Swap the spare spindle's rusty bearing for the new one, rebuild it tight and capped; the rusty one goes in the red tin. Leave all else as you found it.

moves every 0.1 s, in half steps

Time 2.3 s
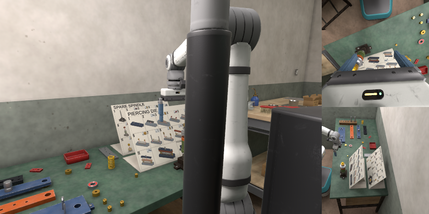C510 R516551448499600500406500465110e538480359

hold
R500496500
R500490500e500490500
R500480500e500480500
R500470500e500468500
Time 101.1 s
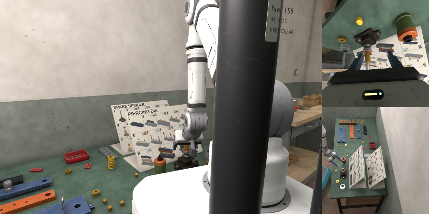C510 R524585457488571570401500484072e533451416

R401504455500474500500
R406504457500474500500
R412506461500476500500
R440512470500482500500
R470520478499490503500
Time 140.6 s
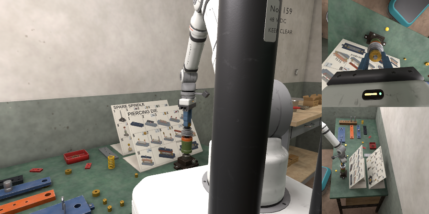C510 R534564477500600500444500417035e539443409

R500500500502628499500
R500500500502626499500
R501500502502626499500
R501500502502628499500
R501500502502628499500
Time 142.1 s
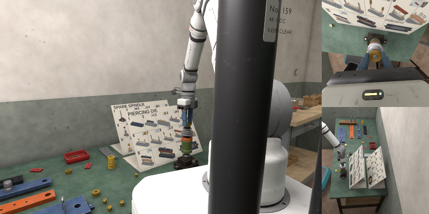C510 R533564478500600500573500568035e539443409

R502500499500600500500
R502498499499552498500
hold
hold
hold
R502498499500500500510
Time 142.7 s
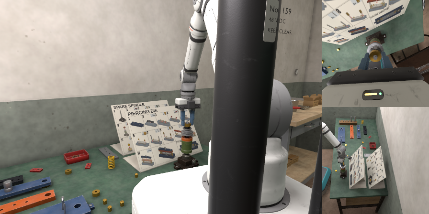C510 R533564478500600500596500529035e539444409

R502498499500500500506
hold
hold
R500500500500472500500
R500500500500424500500
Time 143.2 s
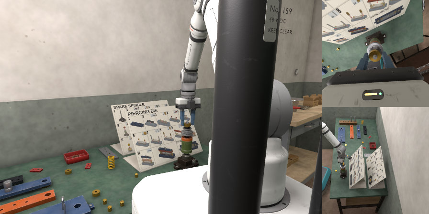C510 R534564478500600500594500535041e539443409

R499500498500388500500
R499500498500376500500
R500500500500374500500
R500500500500374500500
R500500500500374500500
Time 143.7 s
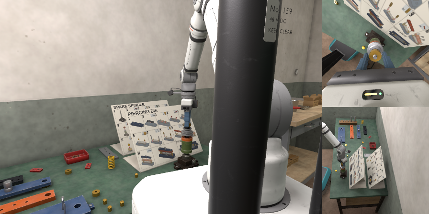C510 R534564477500600500516500599041e539443409

R500500500500374500500
R500498500500372500500
R500500500498372501500
R500500500498374501500
R500500500500374500500
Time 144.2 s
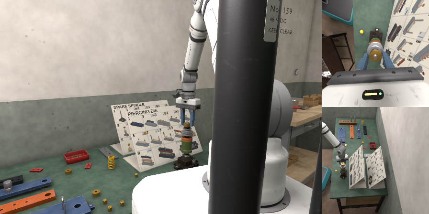C510 R533564477500600500418500557041e539443409

R500498500500374500500
R499498498500372500500
R500500500500372500500
R502500499500374500500
R502500499500374500500
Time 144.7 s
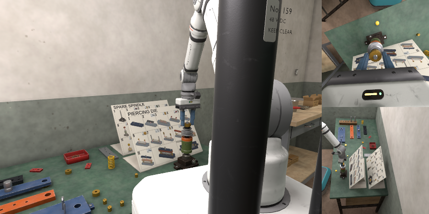C510 R534564477500600500413500450041e539443409

R500500500500374500500
R500500500499374498500
R500500500499374498500
R500500500500372500500
R500498500500372500500
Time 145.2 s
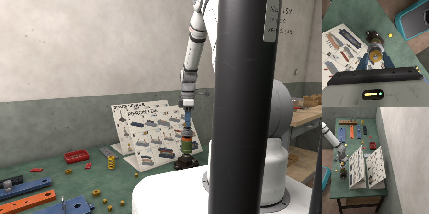C510 R534564477500600500507500400041e539443409

R500498500500374500500
R499500498500374500500
R500500500498374501500
R500500500500372500500
R500500500500400500460
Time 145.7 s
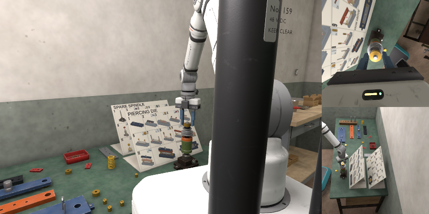C510 R534564478500600500593500463041e539443409

R499500498500448500500
hold
hold
R500498500500500500500
hold
R500500500500526500500
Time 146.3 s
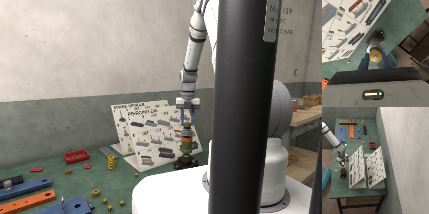C510 R533564477500600500599500485035e539443409

R500500500500574500500
R500500500500612500500
R500500500500626500500
R500500500502628499500
R502500499502626499500
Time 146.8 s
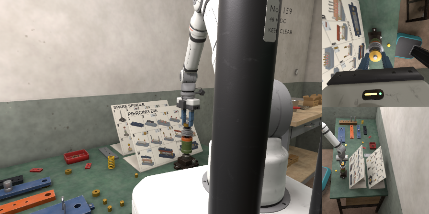C510 R533564477500600500550500414035e539443409

R502500499500626500500
R502500499500628500500
R502500499502628499500
R502500499502626499500
R502500499502626499500
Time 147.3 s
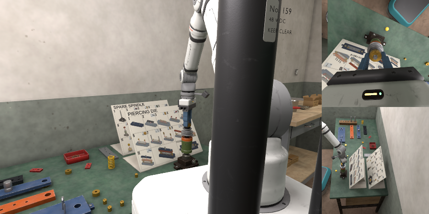C510 R533564477500600500444500417035e539444409

R502500499502626499500
R502498499502628499500
R502498499502628499500
R502498499501626497500
R502498499501626497500
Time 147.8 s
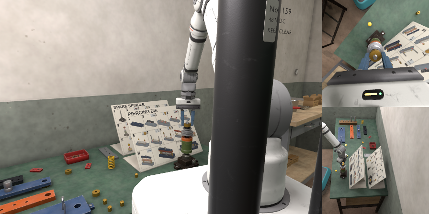C510 R533564477500600500401500514035e539443409

R502498499500626500500
R500498500500628500500
R500498500499628498500
R500498500500626500500
R500498500500626500500
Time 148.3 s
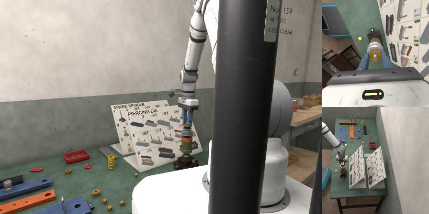C510 R533564477500600500470500595035e539443409

R500498500500628500500
R500498500500628500500
R500498500500626500500
R500498500500626500500
R500498500500626500500
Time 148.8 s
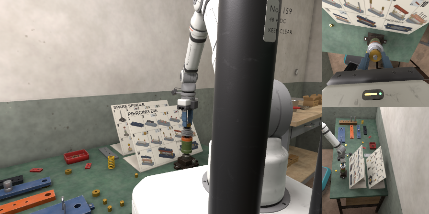C510 R533564477500600500573500568035e539444409

R500498500500600500500
R500498500499554498500
hold
hold
hold
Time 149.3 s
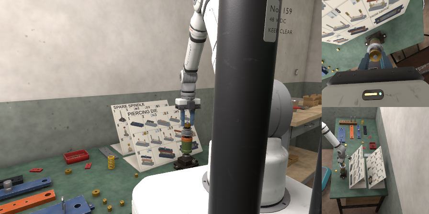C510 R533564477500600500596500529035e539444409

R500498500500500500510
R500498500502500499506
hold
hold
R502500499500474500500
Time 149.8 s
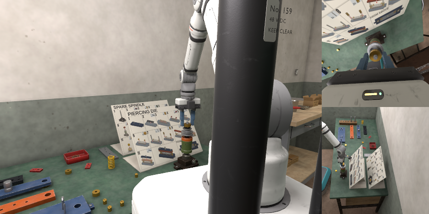C510 R533564477500600501595500530041e539443409

R502500499498430501500
R500500500498396501500
R500500500500386500500
R500500500500384500500
R500500500500382500500
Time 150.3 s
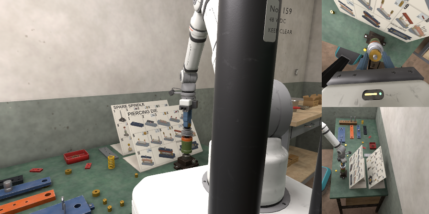C510 R534564477500600500534500594041e539443409

R500500500500382500500
R500500500500384500500
R500498500500384500500
R500498500500382500500
R500500500499382498500
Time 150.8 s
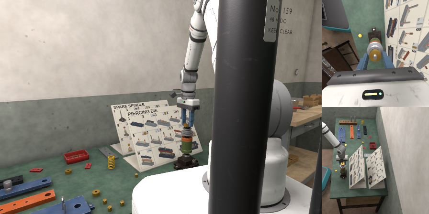C510 R534564478500600501436499577041e539443409

R500500500499384498500
R500500500498384501500
R502500499498382501500
R502500499500408500500
R499500498500452500500
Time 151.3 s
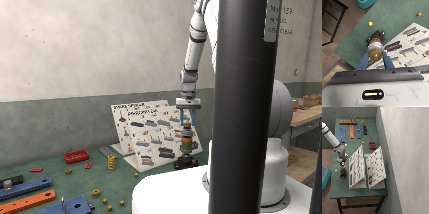C510 R534564478500600501400500496041e539444409

hold
hold
R500500500500500500460
hold
hold
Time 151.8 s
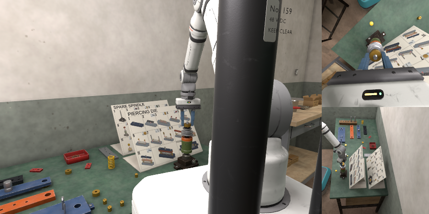C510 R533564477500600500400500494035e539444409

hold
hold
hold
R502498499500524500500
R502498499500566500500
R502498499500598500500
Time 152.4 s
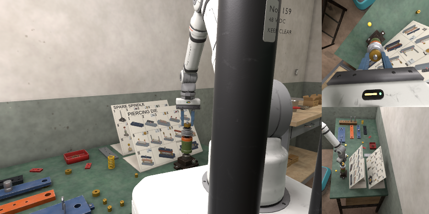C510 R533564477500600500401500514034e539444409

R500498500500610500500
R500498500500612500500
R500498500500612500500
R500498500500612500500
R500498500502612499500
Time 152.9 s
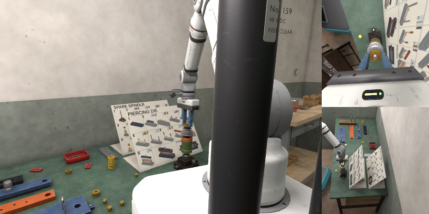C510 R533564477500600500456500590034e539444409

R500498500502612499500
R500498500500612500500
R500498500500612500500
R500498500500612500500
R500500500500590500500
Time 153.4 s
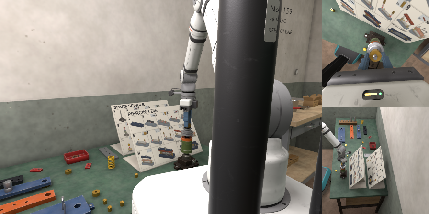C510 R533564477500600500550500587036e539444409

R500500500500550500500
hold
R502500499500504500500
hold
R500500500500516500500
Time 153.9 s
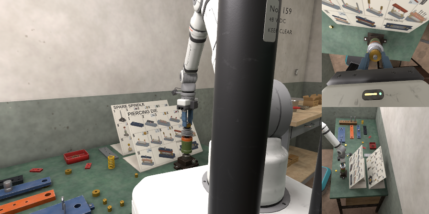C510 R533564477500600500568500574034e539444409

R500500500502544499500
R500500500502566499500
R501500502500576500500
R500500500500562500500
R500500500502532499500
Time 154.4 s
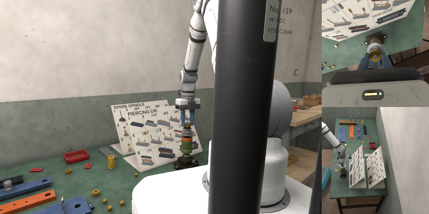C510 R533564477500600500594500534035e539444409

hold
R500500500500502500500
hold
R500500500500500500511
hold
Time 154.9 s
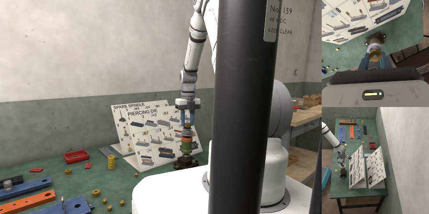C510 R533564477500600500595500530035e539444409

hold
hold
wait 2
R500484500
R500456500
R505440482500500500492
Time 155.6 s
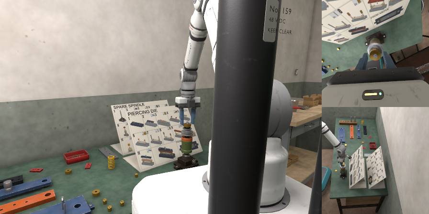C510 R533561478500600500595500530046e539442407

R512440453500502500500
R517458422
R521478401500504500500
R520496388
R518500384
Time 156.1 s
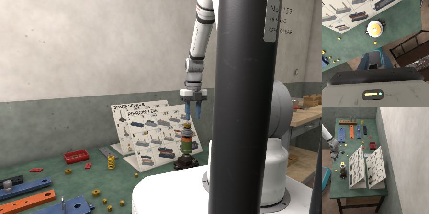C510 R537552458500600501596500528038e541430390

R511510398498484501500
R507526424497450499500
R502542460497418499500
R499552494498400501500
R499554513500394500500
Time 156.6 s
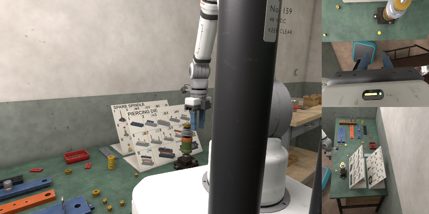C510 R539560442500600500571500570038e542428385

R500556520500392500500
R498556521500390500500
R498556521500390500500
R500554520500390500500
R499554518500390500500
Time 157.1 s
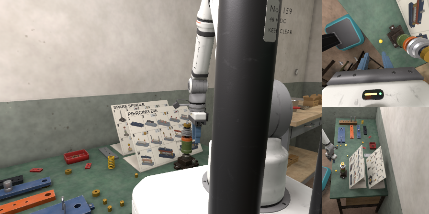C510 R539574447500600500482500598038e541436400

R500554520500390500500
R498556521500390500500
R498556521500390500500
R497556519500392500500
R498566516500400500500
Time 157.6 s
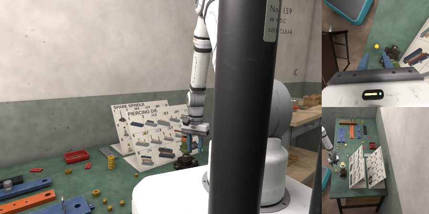C510 R538589452500600500409500541038e540446412

R500582515500412500500
R500584511500436500500
R500566504500468500500
R500540500
hold
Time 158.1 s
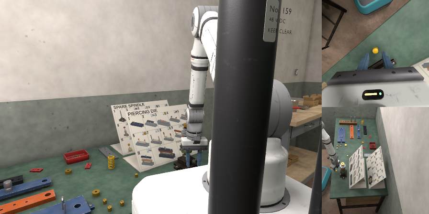C510 R538606454500600500400500495038e540460424

hold
hold
hold
R500520500
R500540500
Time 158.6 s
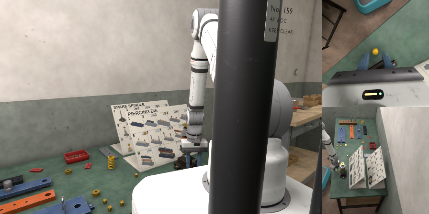C510 R538609454500600500400500496038e540461425

R499544498
R500530500
R500516500
hold
hold
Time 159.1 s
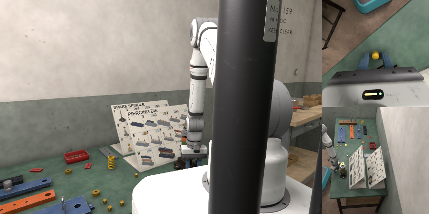C510 R538615454500600500400500496038e540467428

R500498500500500500462
hold
hold
hold
hold
hold
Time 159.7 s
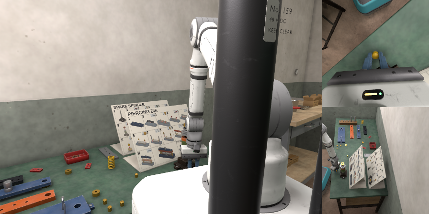C510 R538614454500600500400500496019e540467428

hold
hold
R502474499
R502444499
R500412500
R499398498
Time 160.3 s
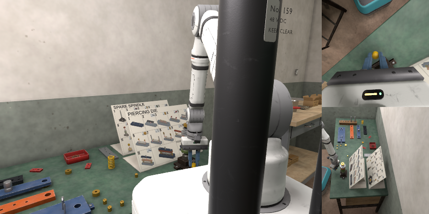C510 R539602454500600501400500496019e540459423

R500390500
R500388500
R500386500
R500388500
R501388502
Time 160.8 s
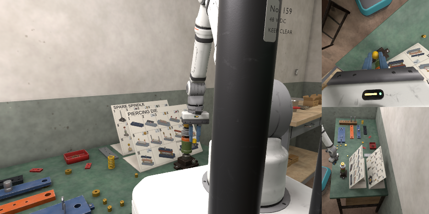C510 R538573454500600500400500496019e541439404

R500392509
R492406536500498500500
R485426564
R480460588498496501500
R481486594
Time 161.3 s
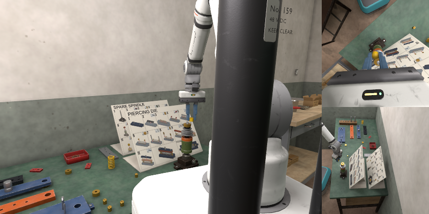C510 R536554468500600500400500494019e540434397

R484500577500498500500
R488502551502498499500
R493500523
hold
hold
hold
